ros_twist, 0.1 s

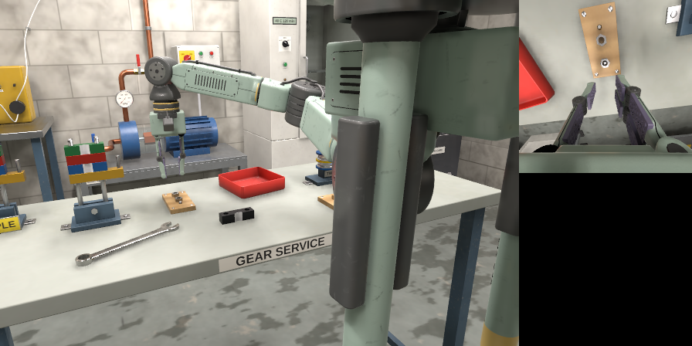R 801 129 76, 0 0 -100, 26 97 0, 32. Base. Camera -121 381 336, 84 -46 -29, -49 -87 -2

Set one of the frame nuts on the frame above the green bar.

twist: {linear: {x: -0.061, y: 0.008, z: -0.050}, angular: {x: 0.00, y: 0.00, z: -0.61}}
gripper: {position: 0.029}
cmd_vel: {linear: {x: 0.000, y: 0.000}, angular: {z: 0.00}}
